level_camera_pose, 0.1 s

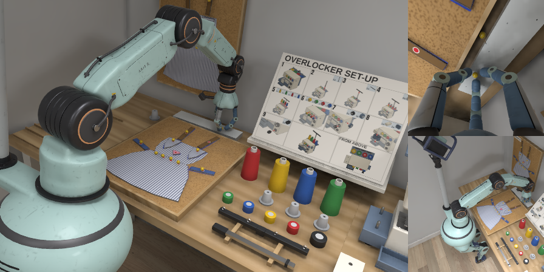R 132 648 1240, 0 100 -1, 52 1 85, 18, tips 0 -17 147, 15 8 146, -14 9 147. Base. Camera 668, 5 49 87, 100 -9 0
R533662560500600499552501585018t500500500i500500500m500500500 B500500500

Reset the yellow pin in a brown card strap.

R533662560500600499552501585009t500505500i496498500m504497500
